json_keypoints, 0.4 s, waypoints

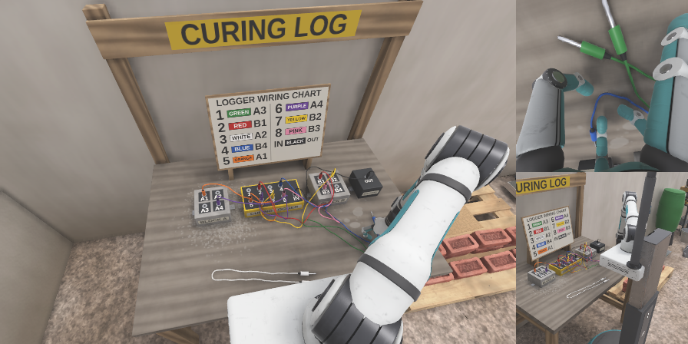R 358 -392 22, 0 0 -100, 92 39 0, 51, tips 0 -33 135, 113 -37 129, 20 27 135, -20 27 135, -113 -37 129. Base. Camera 18 170 976, 63 -11 -76, -18 -98 0
{"arm": {"points": [358.2, -392.1, 142.1, 325.6, -406.2, 22.1, 390.7, -378.5, 22.0], "thumb": [0.0, -33.1, 134.8], "index": [113.0, -36.7, 129.0], "middle": [19.6, 26.9, 135.0], "ring": [-19.9, 27.2, 134.6], "little": [-112.5, -36.6, 129.0]}, "base": [0.0, 0.0, 0.000]}

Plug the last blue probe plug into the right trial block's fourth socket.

{"arm": {"points": [371.9, -391.6, 183.4, 338.5, -397.9, 63.4, 405.1, -385.9, 63.3], "thumb": [0.0, -29.5, 132.7], "index": [112.4, -36.8, 129.7], "middle": [18.8, 25.1, 133.2], "ring": [-18.1, 25.5, 133.0], "little": [-112.5, -36.4, 129.5]}, "base": [0.1, 0.0, 0.000]}
